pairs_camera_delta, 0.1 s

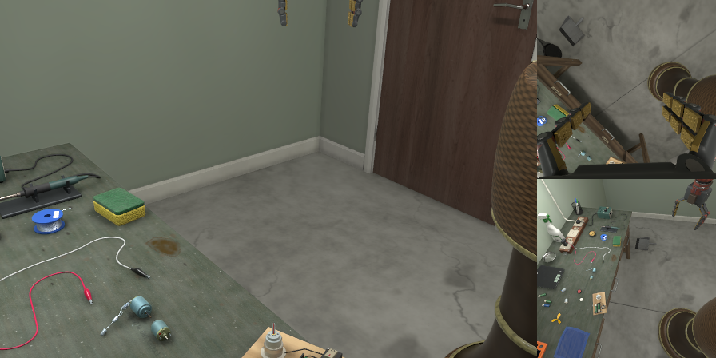R 105 -323 1128, -1 90 43, 100 -2 6, 132. Camera 1306, 1 -90 -43

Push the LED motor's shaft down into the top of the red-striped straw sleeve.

position x=+0 y=+0 z=+0 grip=-11
